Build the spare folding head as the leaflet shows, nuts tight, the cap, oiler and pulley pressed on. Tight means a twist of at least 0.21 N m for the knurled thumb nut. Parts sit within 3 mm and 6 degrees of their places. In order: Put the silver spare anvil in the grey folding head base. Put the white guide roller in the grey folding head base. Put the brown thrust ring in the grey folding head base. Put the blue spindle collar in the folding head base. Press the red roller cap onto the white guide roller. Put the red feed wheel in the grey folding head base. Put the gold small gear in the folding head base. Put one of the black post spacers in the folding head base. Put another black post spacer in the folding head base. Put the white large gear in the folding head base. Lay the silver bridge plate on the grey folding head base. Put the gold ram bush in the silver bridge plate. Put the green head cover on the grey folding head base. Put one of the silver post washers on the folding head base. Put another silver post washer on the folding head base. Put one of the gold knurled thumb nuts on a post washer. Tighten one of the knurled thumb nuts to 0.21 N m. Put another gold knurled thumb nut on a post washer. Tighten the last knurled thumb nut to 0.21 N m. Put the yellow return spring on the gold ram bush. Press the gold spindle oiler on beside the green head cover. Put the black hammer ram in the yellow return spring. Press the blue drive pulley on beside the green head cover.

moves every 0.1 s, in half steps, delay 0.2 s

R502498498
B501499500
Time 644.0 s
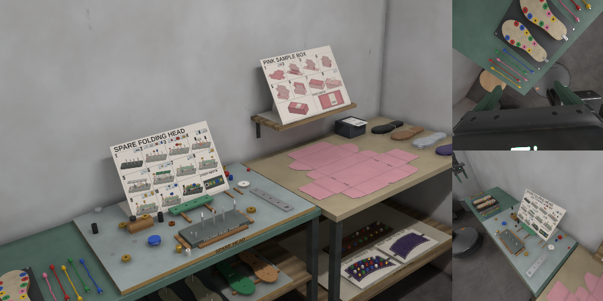C524 R295660469500600500598500479110e334566393

B502496502
R502500500 B505492504
B508487505
B511483506
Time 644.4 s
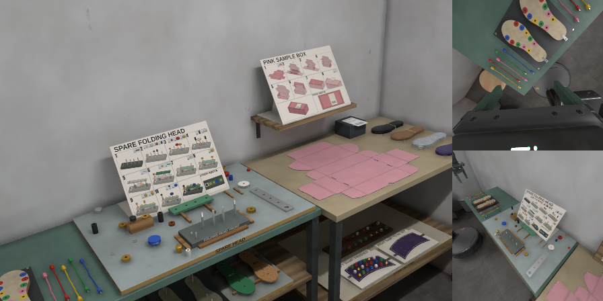C524 R295660469500600500598500479110e335566393

B513480508
B515476510
B517472512
B520469513
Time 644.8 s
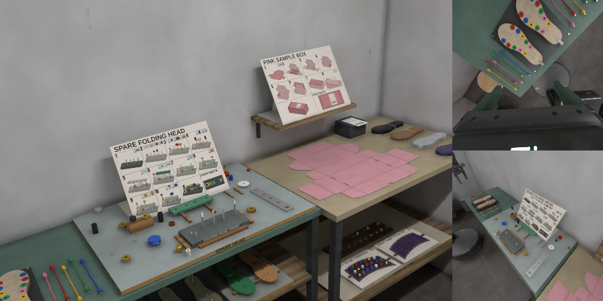C524 R302660471500600500598500481110e342566395

B522466515
B524462516
B526459517
B528456518
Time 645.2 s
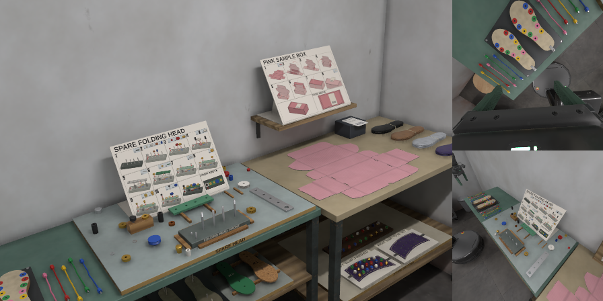C524 R313660475500600500599500485110e355566401

B530453520
B532451521
B533449522
B534447522
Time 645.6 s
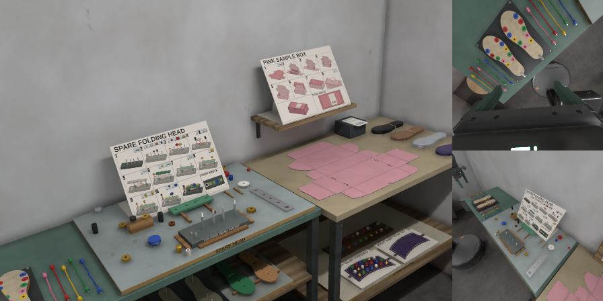C524 R329660481500600500600500491110e375566409

B536445523
B537443524
B538441525
B539440525
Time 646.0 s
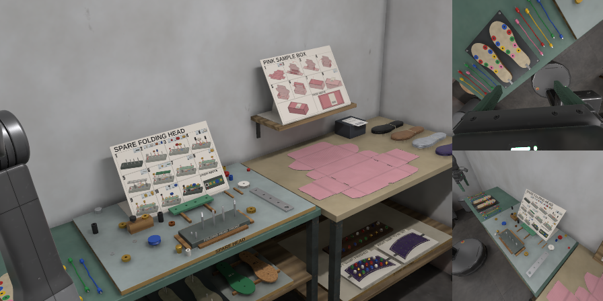C524 R346660490500600500600500498110e397566421

B539440526
B539440526
B540439526
B540438526
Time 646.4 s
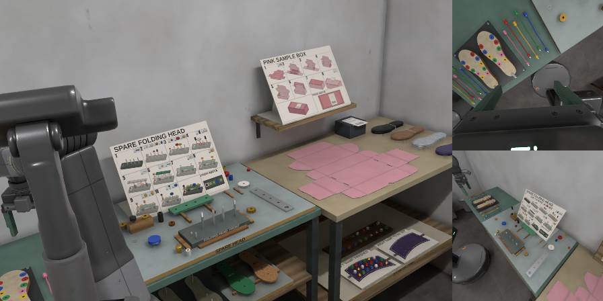C524 R366660501500600500600500506110e421566437

B540438526
B540439525
B539440525
B538441525
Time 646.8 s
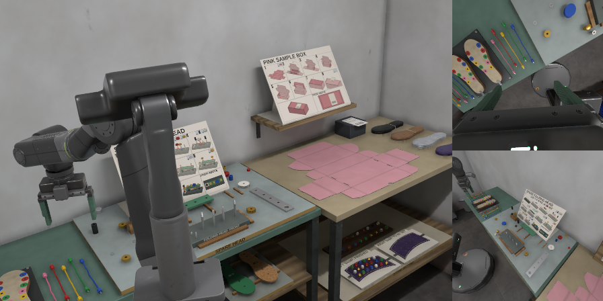C524 R384660514500600500599500514110e445566454

B537443525
B537444524
B536445523
B534447522
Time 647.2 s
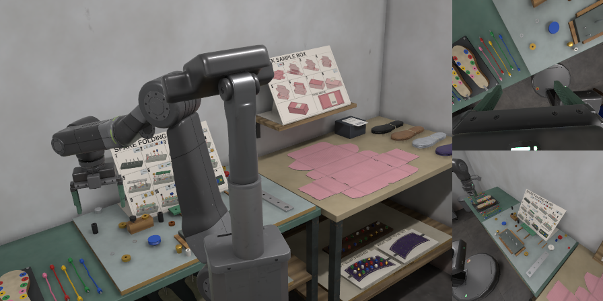C524 R401660528500600500598500522110e466566473

B533449521
B531452521
B529454520
B527457518
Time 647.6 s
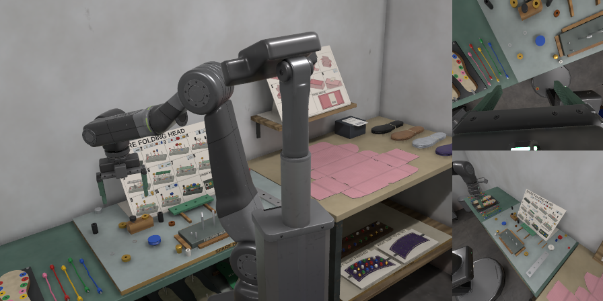C524 R415660542500600500596500528110e484566492

B526460516
B524463515
B522466515
B519470513
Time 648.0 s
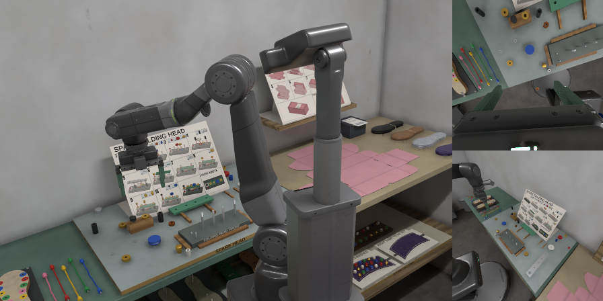C524 R426660553500600500594500534110e498566508

B516473511
B514477509
B512481508
B510485507
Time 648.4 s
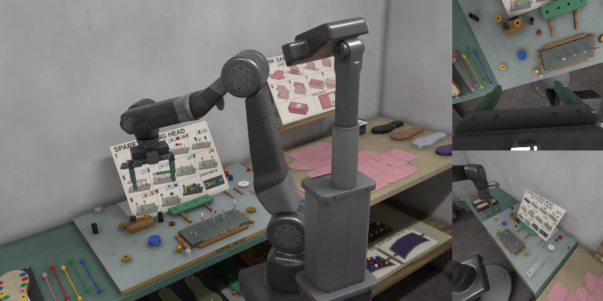C524 R433660561500600500593500537110e507566519

B507489505
B505493503
hold
hold
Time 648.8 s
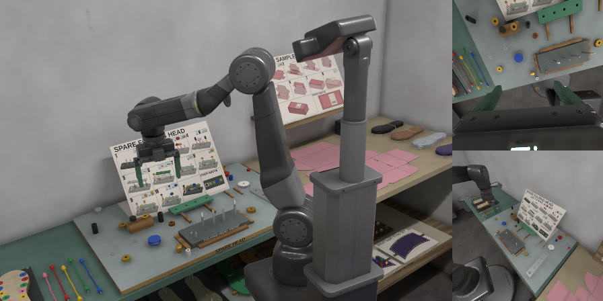C524 R436660565500600500592500539110e511566525

hold
hold
hold
hold
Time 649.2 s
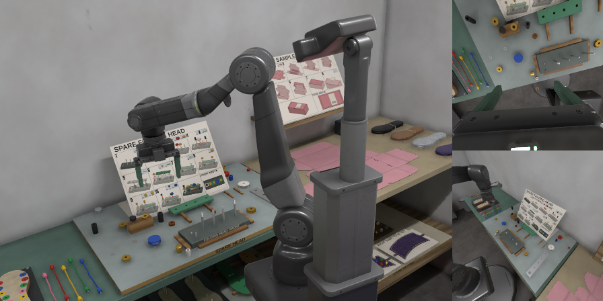C524 R436660566500600500592500539110e512566526

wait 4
R481510512500500500460
R459524527500500502460
R441538542504498501460
R430542549508496503500
R426546554511494505500
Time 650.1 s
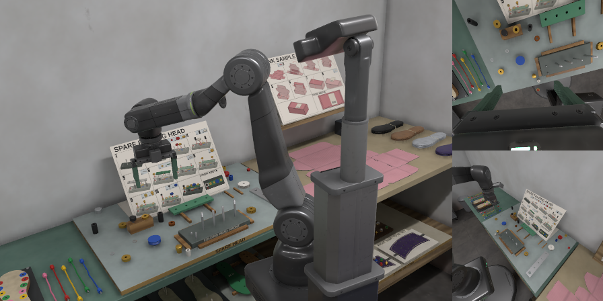C524 R431663568500600500592500539110e506568528

R426546554511494507460
R426544554511494507472
R426544556513492506500
R426544556513492508500
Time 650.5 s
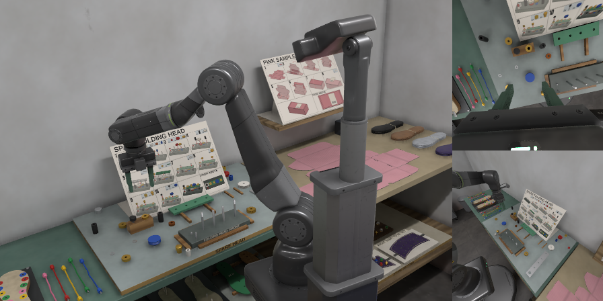C524 R414673580497600506590500543049e489576534

R426544556513494508500
R427542558513494508500
R427542558511492507500
R427542558511492507500
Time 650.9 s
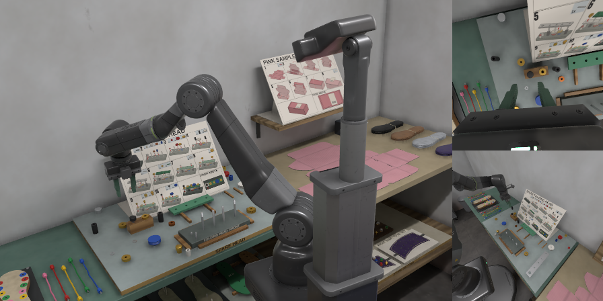C524 R397683592492599515588500547042e474586541

R429542559511494509500
R429540559511494509500
R431540561511494507500
R434540565511494507500
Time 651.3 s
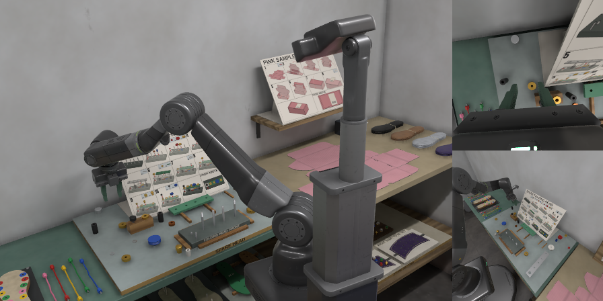C524 R381694605487597522586500552042e461600547

R438540566509496507500
R451540561
R464538549
R478530533
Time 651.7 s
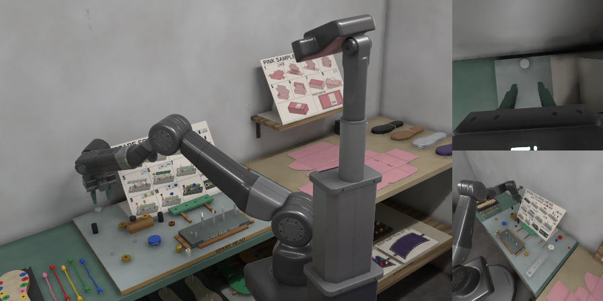C524 R365703619482594528583500555042e450619555

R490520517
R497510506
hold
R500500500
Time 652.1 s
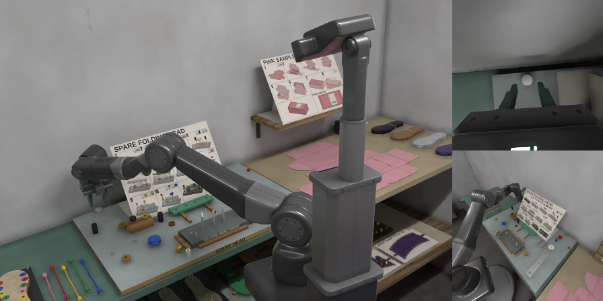C524 R359711627481594528583500555042e445633559

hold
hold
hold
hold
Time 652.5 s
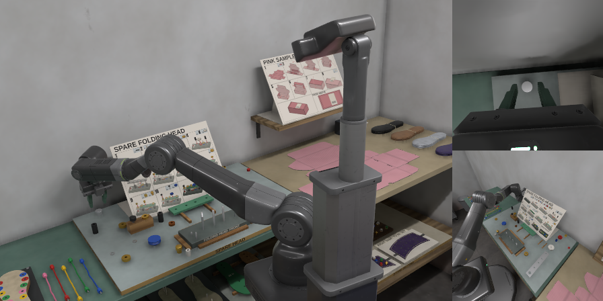C524 R359712627481594529583500555042e444634560

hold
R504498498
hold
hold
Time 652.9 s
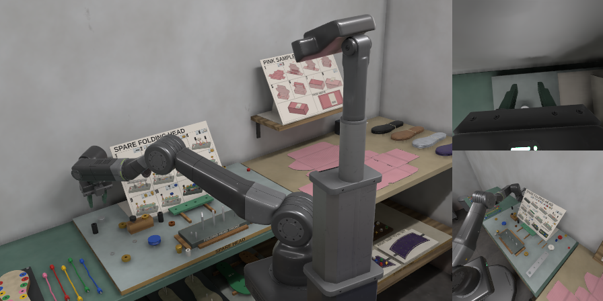C524 R359712627481594529583500555042e444634560

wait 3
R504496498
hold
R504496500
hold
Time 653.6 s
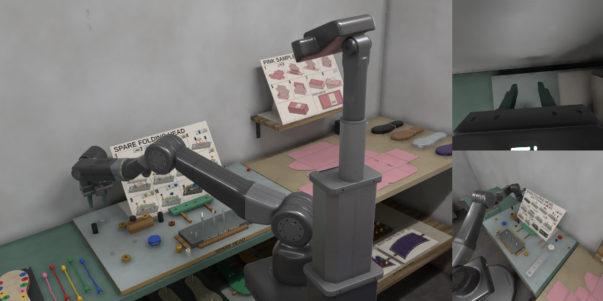C524 R359712627481594529583500555042e445634560

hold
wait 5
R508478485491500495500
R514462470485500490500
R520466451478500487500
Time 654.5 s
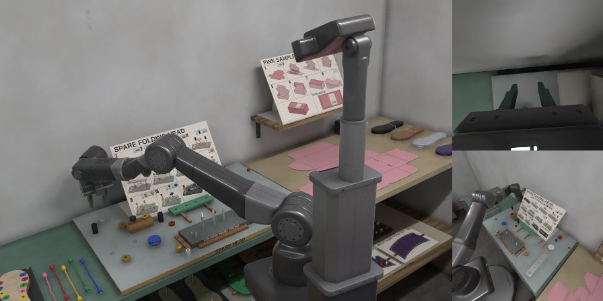C524 R359711627481594529583500555042e445634560

R526486436474498483500
R525506440474498483500
R520522453478500485500
R514528470485502490500
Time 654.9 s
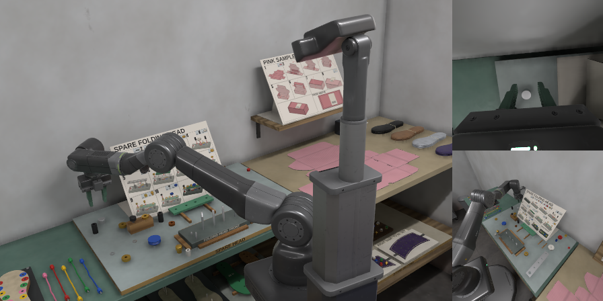C524 R363706617491599514583500556042e445632558

R508522485489500495500
R505510493494500497500
R504506498
hold
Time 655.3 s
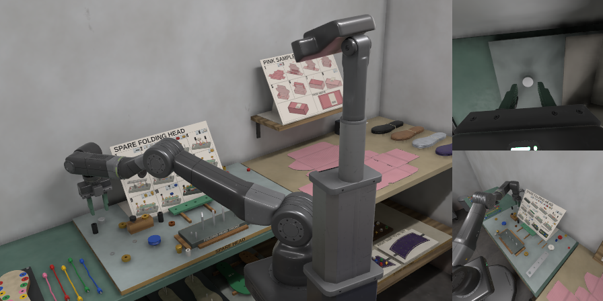C524 R366711610499600501583500556042e443637559

hold
hold
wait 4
R504514500
R504530500
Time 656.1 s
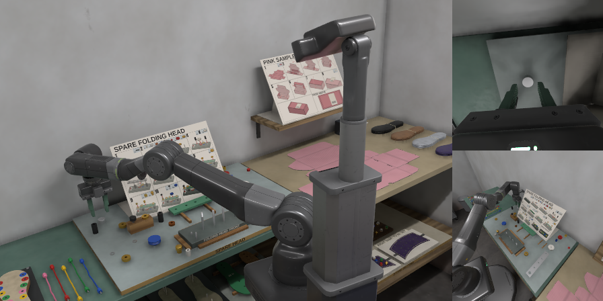C524 R366712610500600500583500556042e443639559

R504536500
R504530500
R504522498
R502510498
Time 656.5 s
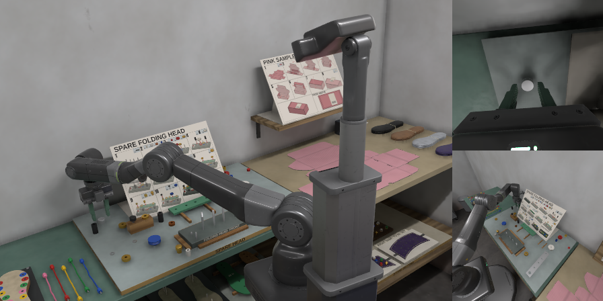C524 R366718610500600500583500556042e442641560

R502502498
hold
hold
R502498500500500500479
